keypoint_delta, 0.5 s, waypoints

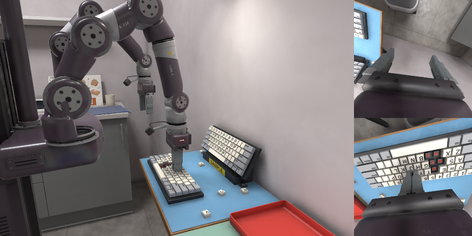R -5 327 696, -1 100 0, -32 0 95, 6. L -149 192 1032, 0 100 0, -44 0 90, 94. Base. Camera 369, 0 22 98, 100 2 0

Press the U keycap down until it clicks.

R498512500501500496499500504 L500500500 B500500500
